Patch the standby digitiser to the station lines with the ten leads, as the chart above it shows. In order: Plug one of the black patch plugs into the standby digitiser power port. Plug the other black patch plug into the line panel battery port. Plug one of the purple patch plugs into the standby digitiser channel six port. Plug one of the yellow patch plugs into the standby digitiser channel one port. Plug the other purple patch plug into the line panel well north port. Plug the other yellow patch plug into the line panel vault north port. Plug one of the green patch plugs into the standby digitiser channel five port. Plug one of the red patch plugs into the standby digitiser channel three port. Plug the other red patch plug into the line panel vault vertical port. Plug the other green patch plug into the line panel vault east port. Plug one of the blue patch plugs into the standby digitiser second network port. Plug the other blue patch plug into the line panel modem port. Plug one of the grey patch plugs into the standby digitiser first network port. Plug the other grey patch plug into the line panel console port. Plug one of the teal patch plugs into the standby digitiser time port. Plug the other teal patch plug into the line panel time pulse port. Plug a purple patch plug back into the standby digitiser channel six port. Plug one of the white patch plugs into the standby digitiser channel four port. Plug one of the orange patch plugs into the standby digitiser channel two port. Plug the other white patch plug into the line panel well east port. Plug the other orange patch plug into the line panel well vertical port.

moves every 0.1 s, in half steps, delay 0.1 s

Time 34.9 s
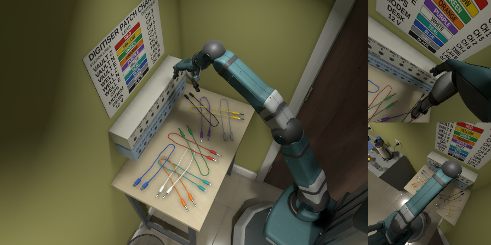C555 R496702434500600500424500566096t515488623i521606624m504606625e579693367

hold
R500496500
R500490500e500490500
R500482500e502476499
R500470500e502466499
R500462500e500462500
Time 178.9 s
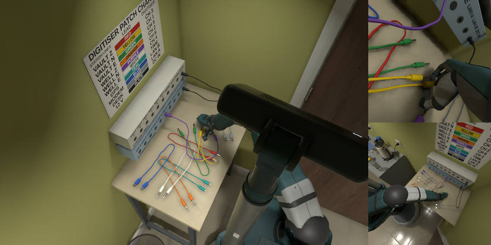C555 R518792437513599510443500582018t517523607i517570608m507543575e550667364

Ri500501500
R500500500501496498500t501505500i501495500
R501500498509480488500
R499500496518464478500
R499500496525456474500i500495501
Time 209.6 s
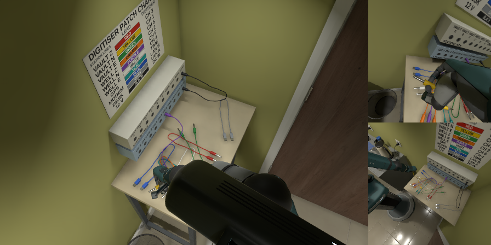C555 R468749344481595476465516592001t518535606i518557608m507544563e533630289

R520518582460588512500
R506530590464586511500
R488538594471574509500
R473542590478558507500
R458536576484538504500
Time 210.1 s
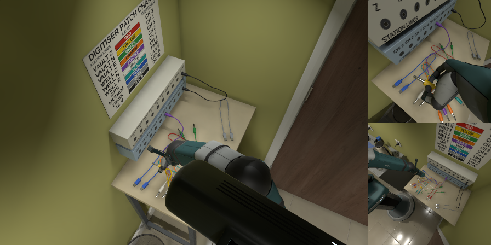C555 R466756369448581472536550578001t518535606i518557608m507544563e526642306

R450524559493520502500
R455514540498508501500
R465508524
R480504511
R493500504502498501500
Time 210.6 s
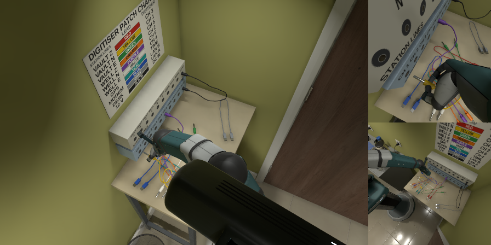C555 R455760379445579474543554572001t518535606i518557608m507544563e520652313

hold
hold
hold
hold
R495500505499494496500
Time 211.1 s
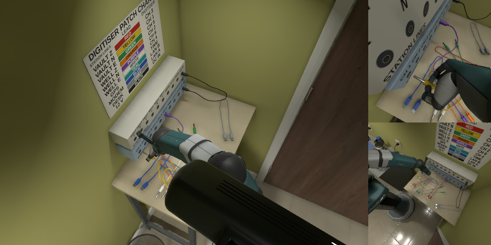C555 R455760379445579474542554573001t518535606i518557608m507544563e520653313

R487500511496488493500
R487502511498490493500
R490502506
R493498504500498500500
R493498504
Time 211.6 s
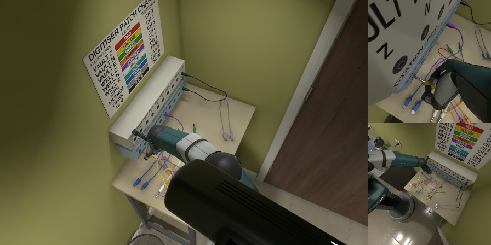C555 R452760381450581469539553575001t518535606i518557608m507544563e518657315

hold
hold
hold
R503500497
R510498494500502500500
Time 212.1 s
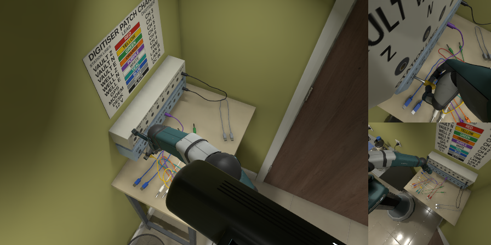C555 R452760381450581469539553575001t517535606i518557608m507544563e517657316

R507494496499504502500
R502490499501506502500
R496492501
R491498504
R491500504500500500500
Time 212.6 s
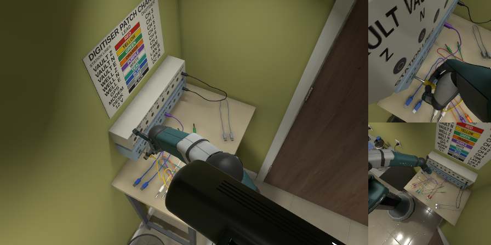C555 R452759381448580471541554574001t518535606i518557608m507544563e518655314

R493500504
R493498504
hold
hold
R502498501
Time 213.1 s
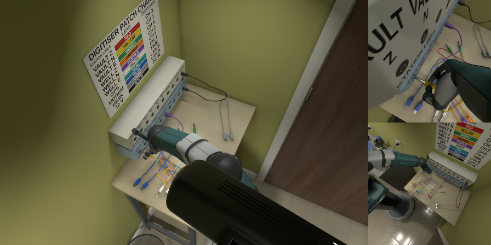C555 R452759381448580470541554573001t516535606i518557608m507544563e518656315

R507500496
R507510496
R504516499
R499512504
R493504504
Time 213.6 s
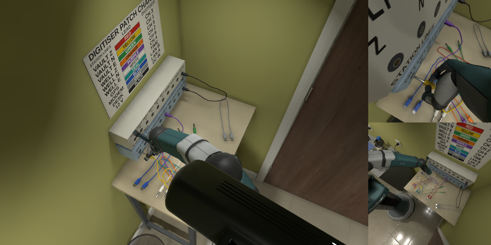C555 R453761381448580471541554574001t518535606i518557608m507544563e518656315

R491500504
R493500504
hold
hold
hold
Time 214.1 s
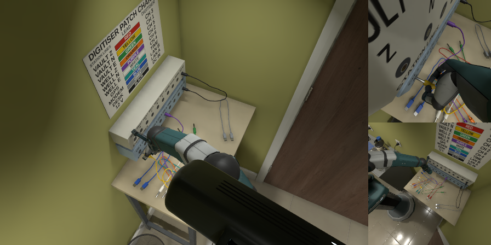C555 R451762382448580470541554574001t517535606i519557608m507544563e517658316

hold
hold
R502498501
hold
Rt504516492m500501500
hold
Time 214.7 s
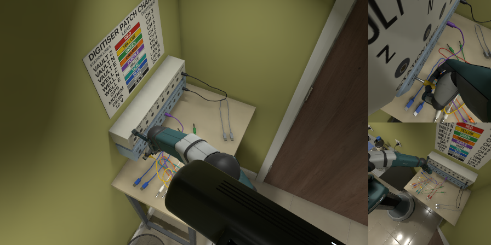C555 R451761382448580471541554574001t517535606i519557608m507544563e517658316

hold
R496494501499514504500
R491490502496526507500
R486492505497520505500
R483498510
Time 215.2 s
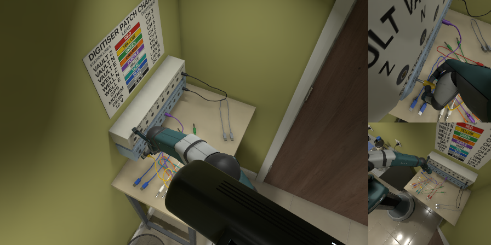C555 R449760382442578476548557567002t518534606i519556608m507545563e517657315

R482500512500500500500
R480500511
R479498511502498501500
R476498514
R481500510
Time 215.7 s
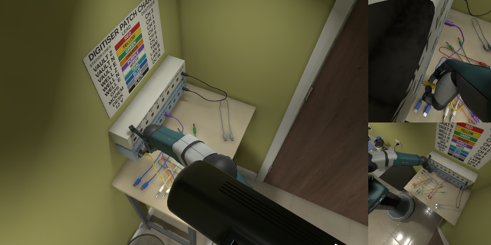C555 R446760384442578476547557567002t517534606i519556608m507545563e515660316

hold
hold
R498500501t503509496i502492496
R504500499t499500500i500499500
R504500499500500500500t500498500i500502500
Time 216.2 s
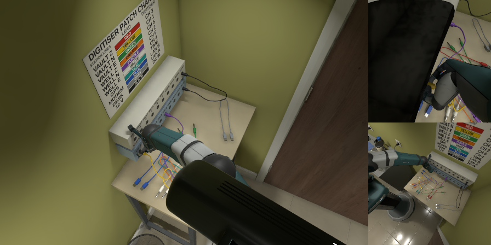C555 R445760385442577476547557568002t517534607i519557608m507545563e515661316

R502498501t499496501i499504499
R508492502t500494499i499508499m500499503
R514484504500502500500t500493499i499509499m500499506
R526474503500504500500t500498499i499505500
R536468503500504500500t501501500m499500506
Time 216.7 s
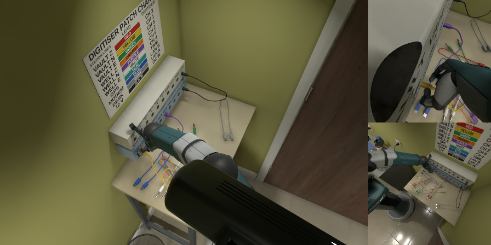C555 R448758385441577477548557567013t517526606i518566607m507544567e516659316

R540466504500506500500m499500505
R539468502500506500500m500499505
R525480500
Rm500500502
hold
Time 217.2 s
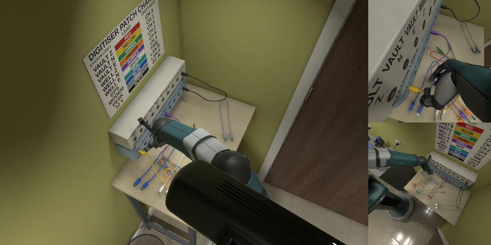C555 R456750386440577479551556565011t518528606i517566607m506543574e522651314

hold
R533500500502498501500
R570500500506498500500
R610500498512498501500
R633502497516498500500
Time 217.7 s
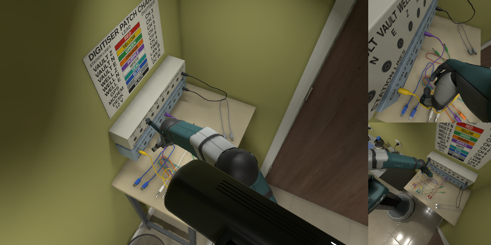C555 R466751386440578481550554568011t518529606i517566607m506544574e526648313

R617502495513498499500
R587502498509500498500
R547502502504500499500
hold
hold
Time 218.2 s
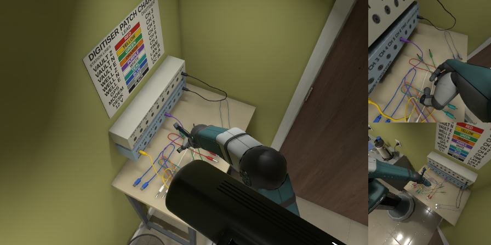C555 R489751386441580489550547573011t518529606i517566607m506544574e538639309

R502500501
R502500501500498500500t499493500i499506500
R500504508505486495500t499491500i499508500
R499510518511472490500
R498518531517454484500
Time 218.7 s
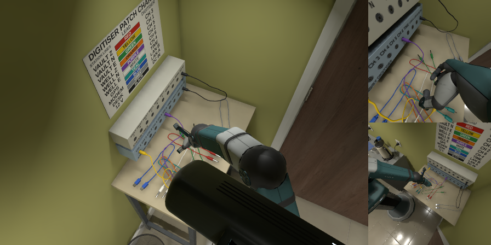C555 R489752387444582486545544578021t517522606i517572608m506544574e538639309

R496522540524438477500
R490530547529430475500
R485536552532428471500
R478546554530432471500
R472554553530436473500
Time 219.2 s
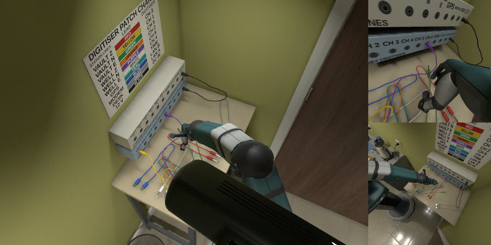C555 R488761399476595483496517599024t517520606i516574607m506544574e535648318

R464558551529444476500
R463556546523454481500
R471544534518468486500
R480530522512480493500
R489514510507492498500
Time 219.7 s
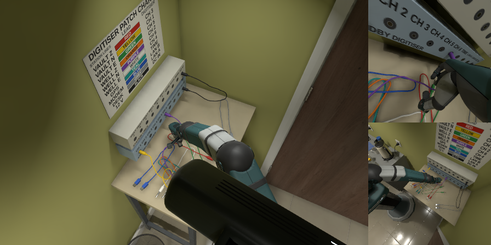C555 R480775412499600498456501590024t517520606i516574607m506544574e528664328

R497504503
R500500500
R500500500500500500500
hold
hold
R495510505
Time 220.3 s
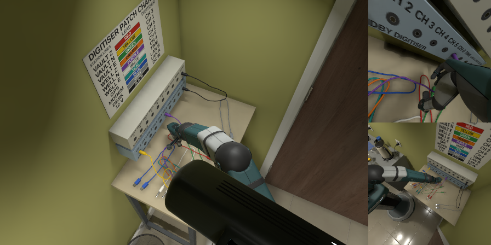C555 R479776413500600500454500589024t517520606i516574607m506544574e527667329

R491524512500498500500
R491540510
R497546503
R501530498
R502510499
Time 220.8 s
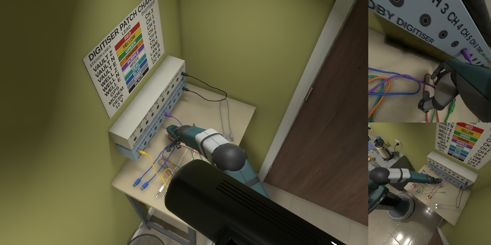C555 R478785414500600500454500589024t517520606i516574607m506544574e525674331

hold
hold
Rt500504500i500495500
hold
Rt500505500
Ri500495500
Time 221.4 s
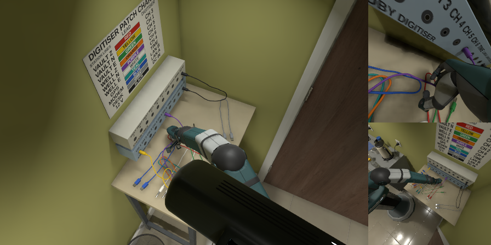C555 R478785414500600500454500589020t517522606i517571608m506544574e525674331

Ri500495500
Rt501502500i501495500
Rt501502500i501495500
Rt501503500i501495500
Rt500503500i500495500
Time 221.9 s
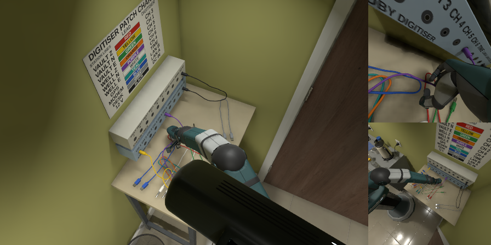C555 R478785414500600500454500589013t517526607i518564608m506544574e525674331

Rt500504500i500495500
Rt500504500i500495500
Rt500504500i501495500
Rt500504500i501495500
Rt500504500i501495500
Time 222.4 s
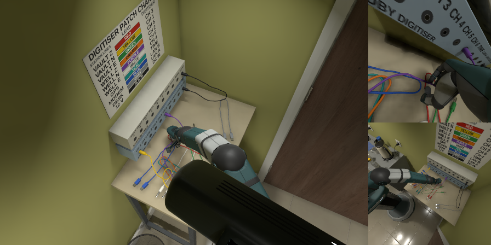C555 R478785414500600500454500589004t518532607i518557608m506544574e525674331

Rt500504500i500495500
Rt500503500
Rt500503500
Rt500504499
Rt500505499
Rt500505499
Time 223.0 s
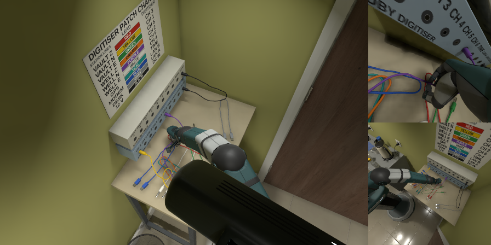C555 R478785414500600500454500589000t518538607i519551608m506544574e525674331

Rt500500499i500499499
Rt501502499i501496498m500500499
Rt501505497i501494496m500500497
R502500501500500500500t501509495i502491494
R509500504500502500500m500500497
R520500509500504500500m500500497
R535500515500508500500m500500497
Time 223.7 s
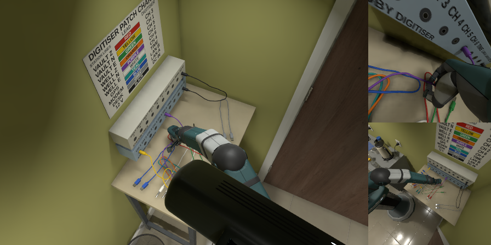C555 R479785415500600500454500589000t518540606i519550607m506544571e526674332

R548500523500510500500m500500497
R550500531500510500500m500500497
R548500537500510500500m500500497
R545500541500508500500m500500497
R544498545500508500500m500500497
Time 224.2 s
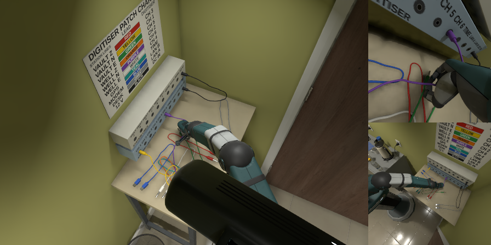C555 R491785423500600500462500593000t518540606i519550607m506544566e531676335

R542496546500508500500
R539496547500510500500m500501498
R535498546499508502500
R532498543502508501500
R526496536501506502500
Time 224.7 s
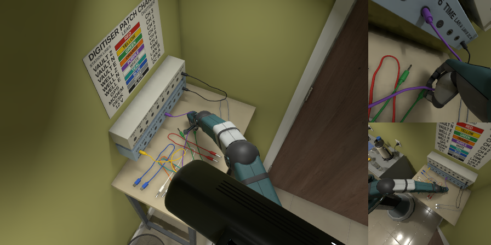C555 R502784436501600499469501595000t518540606i519550607m506545563e536683339

R517498523499506502500
R505498512
hold
hold
hold
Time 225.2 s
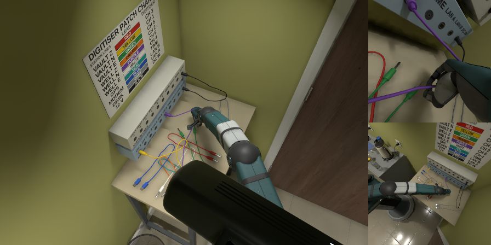C555 R506784441501600500471500596000t518540606i519550607m506545563e539687341

R490500497
R488500497
hold
hold
hold
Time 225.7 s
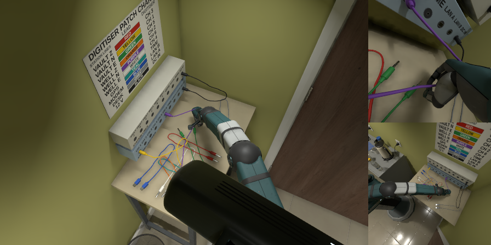C555 R507784441501600500471500596000t518540606i519550607m506545563e539687341

hold
hold
R482490489
R476480481499500504500
R472466472
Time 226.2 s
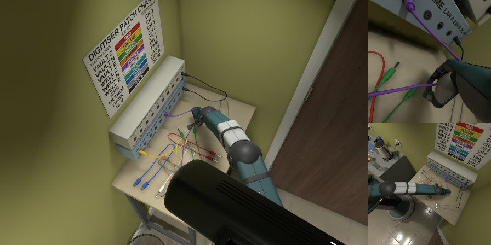C555 R507783440501600500471500596000t518540606i519550607m506545563e539686341

R471454468499500504500
R477448469
R484444475498498501500
R490440481
R496440484
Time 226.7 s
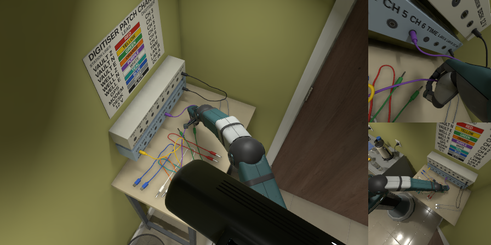C555 R502770433499600500470500595000t518540606i519550607m506545563e538672336

R503438490
R506436493
R507432496501502502500
R509428498501504504500
R510424501503508505500
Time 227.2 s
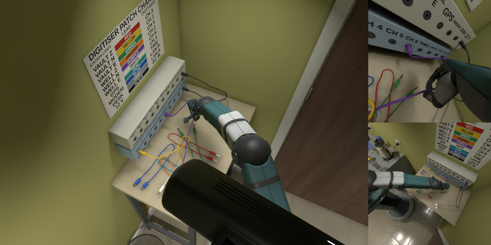C555 R503756430501600499468502595000t518540606i519550607m506545563e539662331

R512420503
R511416507506510510500
R513412507507514512500
R516416508507516514500
R518420511509516515500
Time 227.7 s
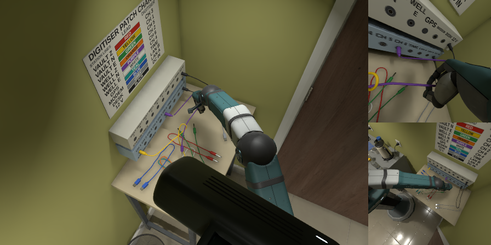C555 R510744432505600496470505595000t518540606i519550607m506545563e543656328

R513434507
R508442508509514515500
R500448506
hold
hold
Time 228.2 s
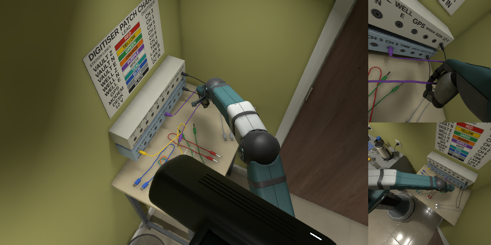C555 R514738434506600496472506596000t518540606i519550607m506545563e546654327

hold
hold
hold
R496460501
hold
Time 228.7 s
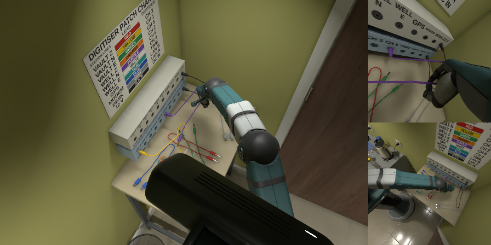C555 R514738434506600496472506596000t518540606i519550607m506545563e546653326

R493460502
hold
hold
hold
hold
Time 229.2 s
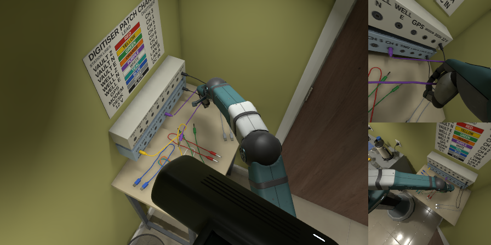C555 R514737434505600496472505596000t518540606i519550607m506545563e546653326

hold
hold
hold
hold
hold
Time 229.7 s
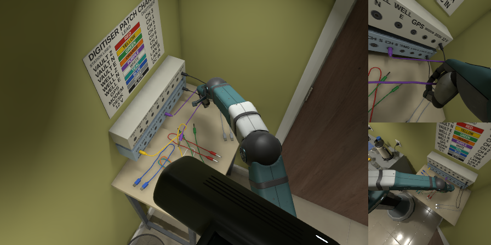C555 R514738434505600496472505596000t518540606i519550607m506545563e546654327

hold
hold
hold
hold
R481480503509510515500
R471500507
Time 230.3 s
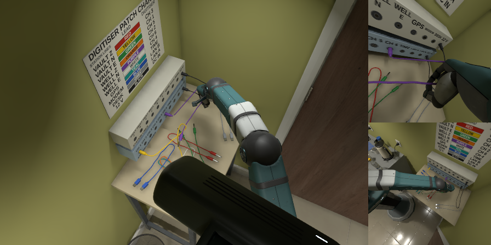C555 R514738434505600496472505596000t518540606i520550607m506545563e546654327

R466512506509508515500
R460524504
R453534506504506509500
R453540504502502507500
R471526499
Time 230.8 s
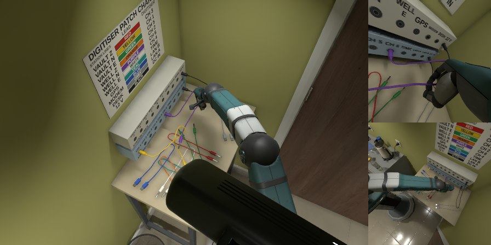C555 R509744436500600499473501596000t518540606i519550607m506545563e543660330

hold
R495500497
hold
R500500500
R502498501
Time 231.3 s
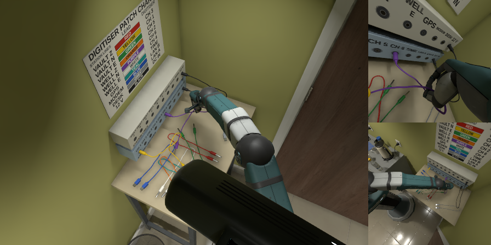C555 R505748436498600499473500596000t518540606i519550607m506545563e541661331

R504498501
R504496501
hold
hold
hold
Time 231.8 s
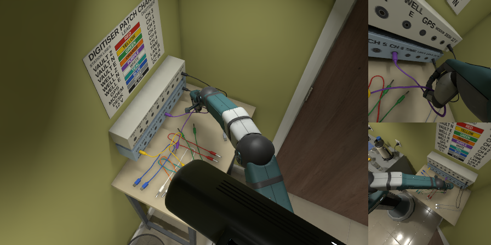C555 R505748436498600500473500596000t518540606i519550607m506545563e541661331

hold
hold
hold
hold
hold
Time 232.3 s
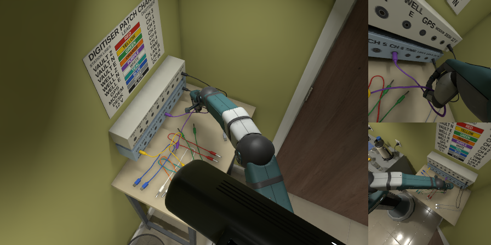C555 R505748436498600500473500596000t518540606i519550607m506545563e541661331

hold
R504492501500502500500
R508482500
R512470501
R516462502
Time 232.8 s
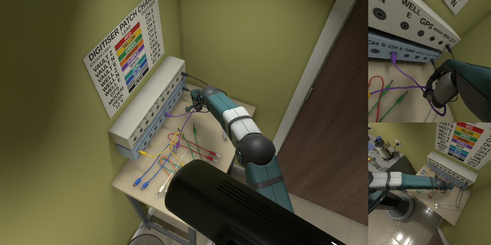C555 R506746436498600500474500597000t518540606i519550607m506545563e541660331

R520456503500502500500
R522456504500502500500
R520454503
R520456503501502498500
R520456503
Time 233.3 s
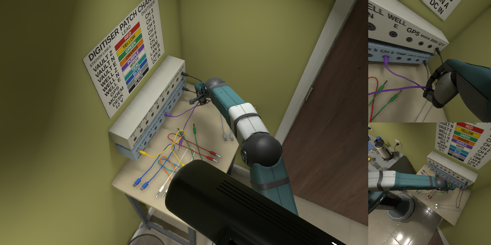C555 R511734437499600500475500597000t518540606i519550607m506545563e544656328

R518458503
R516468502
R510478501500502500500
R506488502
R502496501
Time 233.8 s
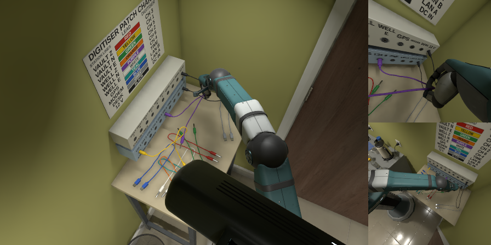C555 R515725437499600500477500597000t518540606i519550607m506545563e546653326

hold
hold
hold
hold
hold
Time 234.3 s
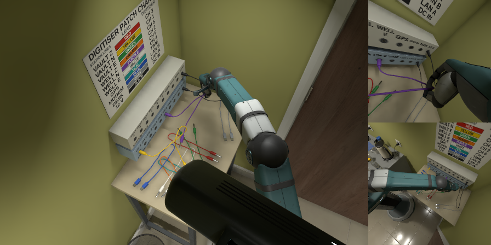C555 R515725437499600500477500597000t518540606i519550607m506545563e546652326

R499502498
hold
hold
hold
hold
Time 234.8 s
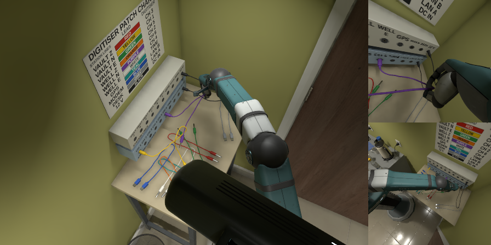C555 R515725437499600500477500597000t518540606i519550607m506545563e546652326

hold
hold
hold
hold
R499500512502500501500
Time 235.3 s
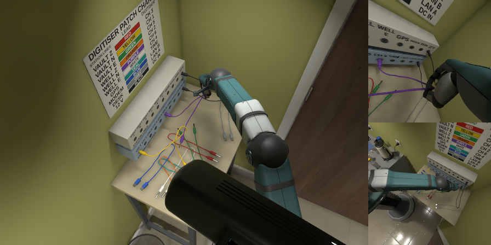C555 R515725437499600500477500597000t518540606i519550607m506545563e546652326

R498502524504500501500
R496504538508500502500
R495504550512500503500
R496504555514500502500
R497504553514500502500
